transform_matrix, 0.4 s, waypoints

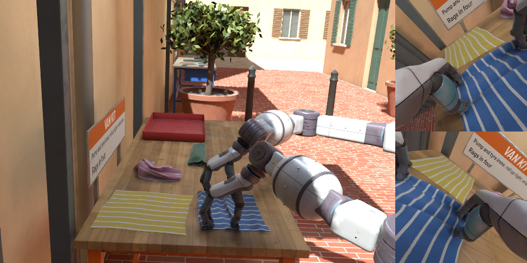R 869 -153 871, 0 0 -100, 100 1 0, 30, tips 21 33 154, 30 83 154, 5 84 154. L 866 83 871, 1 1 -100, -100 0 -1, 50, tips 21 -23 153, 30 -93 155, 5 -93 154. Base. Camera 963 1219 1459, -1 -97 -26, -100 -1 4
right matrix: -0.006 1.000 0.002 0.869 1.000 0.006 0.001 -0.153 0.001 0.002 -1.000 0.871; gripper: 0.030; thumb: 0.021 0.033 0.154; index: 0.030 0.083 0.154; middle: 0.005 0.084 0.154
left matrix: -0.002 -1.000 0.006 0.866 -1.000 0.002 0.008 0.083 -0.008 -0.006 -1.000 0.871; gripper: 0.050; thumb: 0.021 -0.023 0.153; index: 0.030 -0.093 0.155; middle: 0.005 -0.093 0.154
base: 0.000 0.000 0.000

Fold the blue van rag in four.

right matrix: -0.006 1.000 0.004 0.873 1.000 0.006 0.000 -0.153 0.000 0.004 -1.000 0.869; gripper: 0.001; thumb: 0.023 0.056 0.147; index: 0.030 0.070 0.151; middle: 0.006 0.077 0.152
left matrix: -0.001 -1.000 0.010 0.870 -1.000 0.001 0.009 0.084 -0.009 -0.010 -1.000 0.870; gripper: 0.049; thumb: 0.021 -0.024 0.153; index: 0.030 -0.094 0.155; middle: 0.005 -0.093 0.155
